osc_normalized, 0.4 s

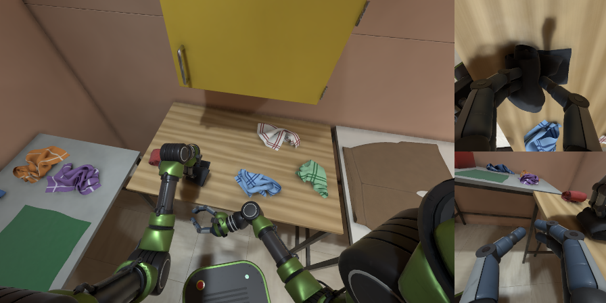R 367 80 800, 48 85 -21, 87 -42 26, 14, tips 0 -16 145, 12 15 147, -12 15 147. L 566 65 830, 2 -1 -100, 83 -56 2, 26, tips 0 22 146, 12 -21 147, -12 -21 147. Base. Head -9 54. Camera 105 -11 1595, 57 -9 -81, -15 -99 0

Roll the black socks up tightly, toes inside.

[0.000, 0.000, 0.000, 0.000, 0.000, 0.000, 0.78, 0.000, 0.000, 0.000, 0.000, 0.000, 0.000, 0.000, 0.000, 0.000, 0.049, -0.037, 0.000, -0.072, -0.098, -0.001, 0.44, 0.000, 0.027, 0.000, 0.000, -0.024, 0.001, 0.000, -0.029, 0.001, 0.000, 0.000, 0.000, 0.000, 0.000]
